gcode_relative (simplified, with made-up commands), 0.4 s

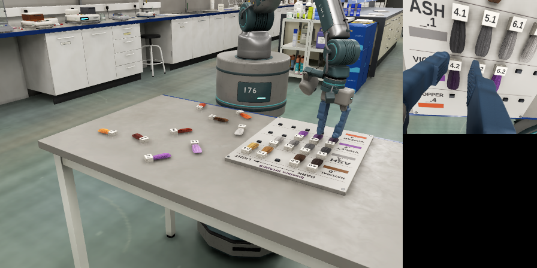R 599 180 66, -3 -7 -100, -61 -79 7, 35. Base. Camera 1616 -144 478, -92 -6 -39, -6 100 0

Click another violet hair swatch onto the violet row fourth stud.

G91 G1 X14.7 Y-69.7 Z3.5 A0.0 B-0.1 C-26.5 S35.3
